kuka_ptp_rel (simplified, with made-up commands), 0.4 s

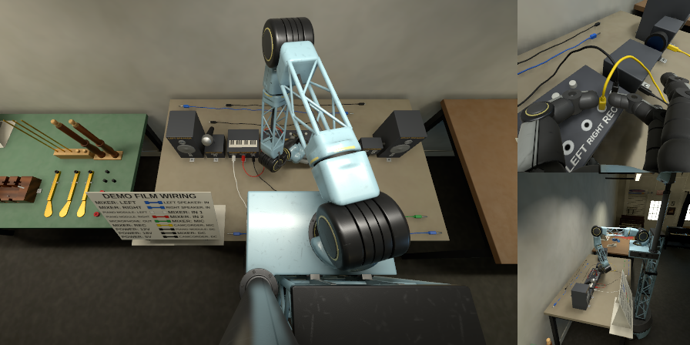R joints -14 82 8 120 64 -78 107, 545 -45 89, 52 -71 -47, -80 -60 2, 13, tips 0 -19 157, 30 96 176, 0 17 159, -30 96 176. Torso joints 789. Base. Head 0 69. Camera -4 203 1114, 36 0 -93, 0 -100 0

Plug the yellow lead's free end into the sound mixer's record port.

PTP_REL {A1 0.04, A2 -0.26, A3 -0.01, A4 0.24, A5 -0.01, A6 0.01, A7 -0.02}
GRIP(16.2)
SET_thumb({thumb_x 0.0, thumb_y 2.6, thumb_z -0.1})
SET_index({index_x 0.0, index_y 20.6, index_z -14.0})
SET_ring({ring_x 0.0, ring_y 20.2, ring_z -14.0})
